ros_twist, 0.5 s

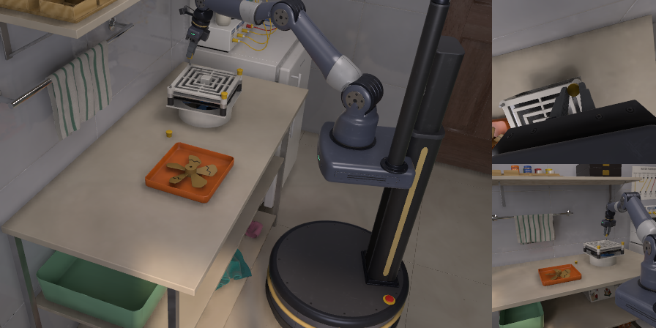R 681 -327 197, 27 -5 -96, -20 -98 -1, 22. Base. Camera 402 1614 1087, 1 -81 -58, -100 -6 7

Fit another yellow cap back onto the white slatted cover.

twist: {linear: {x: 0.001, y: -0.003, z: -0.033}, angular: {x: 0.00, y: 0.00, z: 0.00}}
gripper: {position: 0.000}
cmd_vel: {linear: {x: 0.000, y: 0.000}, angular: {z: 0.000}}
